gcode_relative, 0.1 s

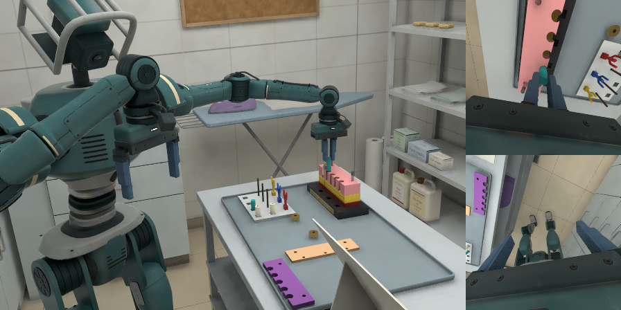R 396 -128 1229, 0 0 -100, 0 -100 0, 110. L 343 687 1008, -1 0 -100, -61 -79 1, 15. Base. Camera 1064 -689 1573, -60 73 -33, 78 62 -6

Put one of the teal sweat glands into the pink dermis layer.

T2 G91 G1 X-0.1 Y0.1 Z-1.9 A0.0 B0.0 C0.0 S8.9
